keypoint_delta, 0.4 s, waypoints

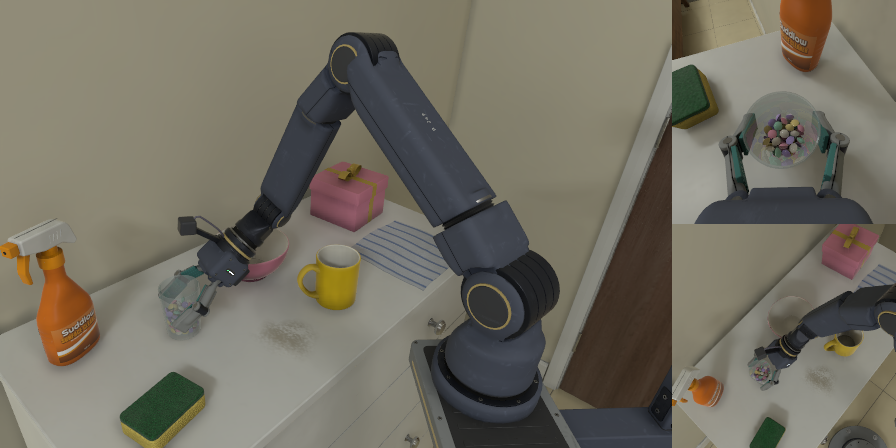R -230 526 619, -66 63 -41, -53 0 85, 70. Camera 574, 3 49 87, 100 -6 0

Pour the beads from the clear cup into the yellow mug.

R500499499489501519512502486
